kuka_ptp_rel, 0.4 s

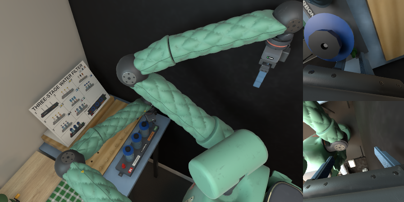R joints 124 -12 23 125 13 110 27, 103 -365 1522, 0 0 -100, 0 -100 0, 110. L joints 94 -3 -98 99 -88 81 -25, 553 -316 940, 0 0 -100, 80 -60 0, 32. Torso joints 649. Base. Camera 133 316 2059, 34 -54 -77, -86 -51 -2

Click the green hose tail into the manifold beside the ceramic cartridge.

L: PTP_REL {A1 3.39, A2 0.14, A3 4.41, A4 1.49, A5 3.96, A6 3.54, A7 -9.78}
